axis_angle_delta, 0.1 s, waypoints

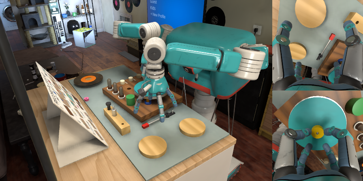R 423 -5 133, 0 0 -100, 19 -98 0, 40, tips 0 -27 123, 27 0 123, 0 27 123, -27 0 123. L 573 190 138, 1 0 -100, 90 -44 1, 126, tips 0 73 123, 72 0 123, 0 -73 123, -72 0 123. Base. Camera 1015 682 584, -52 -70 -49, -78 62 -6

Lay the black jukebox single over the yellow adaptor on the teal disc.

right position: 0.0 0.0 0.2; rotation: -0.68 0.08 0.73 0.1; thumb: 0.0 0.0 0.0; index: 0.0 0.0 0.0; middle: 0.0 0.0 0.0; ring: 0.0 0.0 0.0
left position: 0.0 0.0 0.0; rotation: -0.70 0.08 0.71 0.7; thumb: 0.0 0.0 0.1; index: 0.1 0.0 0.1; ring: -0.1 0.0 0.1
base: 0.0 0.0 0.0
